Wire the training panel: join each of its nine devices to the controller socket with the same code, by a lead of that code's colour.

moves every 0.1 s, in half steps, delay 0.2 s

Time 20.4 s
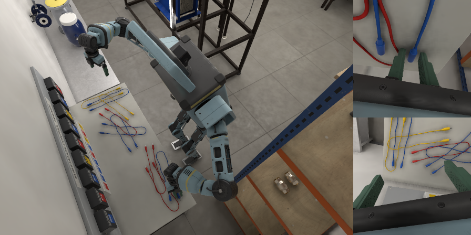C562 R384750464497600495583500444110e416726531 L502836295517587453594500534023e555754292

hold
hold
hold
L497488500
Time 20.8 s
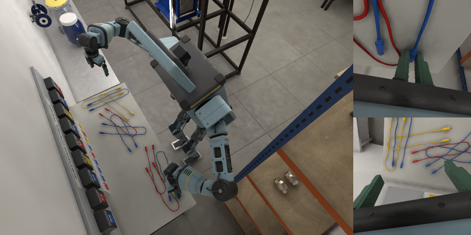C562 R384750464497600495583500444110e416726531 L502836295517586453594500534011e554754292

L494470501500502500500
L479442507500510500500e499476494
L461420517500522500500e488472493
L431414532500540500500e471476492
L407418543500556500500e451482494
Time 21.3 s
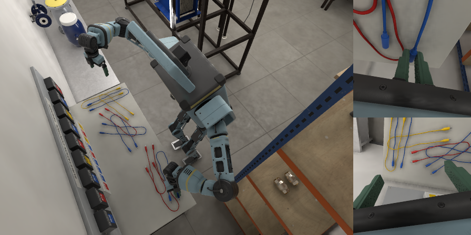C562 R384750464497600495583500444110e415726531 L501832295516587453595500533011e555751291

L391432551500564500500e434486496
L381444556500566500500e422488499
L379456559500566500500e415488504
L375460561502566501500
